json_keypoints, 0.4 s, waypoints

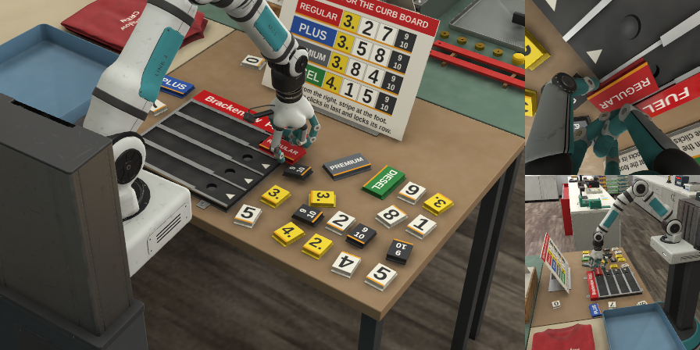R 590 -77 39, 9 -1 -100, 100 -4 9, 60, tips 0 -45 147, -20 7 93, 20 28 147, -20 28 147, 13 4 121. Base. Camera -823 -895 1280, 65 42 -63, 54 -84 0
{"arm": {"points": [579.4, -75.1, 159.0, 550.3, -75.1, 35.9, 629.8, -78.1, 43.1], "thumb": [0.0, -45.2, 146.9], "index": [-20.1, 6.6, 92.9], "middle": [19.7, 27.6, 147.0], "ring": [-20.5, 27.9, 147.1], "little": [12.7, 4.4, 121.0]}, "base": [0.0, 0.0, 0.000]}

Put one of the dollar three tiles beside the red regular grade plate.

{"arm": {"points": [579.3, -79.7, 176.1, 549.9, -79.2, 53.0, 629.8, -83.5, 60.1], "thumb": [0.0, -45.5, 146.9], "index": [-20.1, 6.3, 93.3], "middle": [20.0, 27.7, 146.9], "ring": [-20.8, 27.4, 147.7], "little": [14.5, 4.8, 119.0]}}
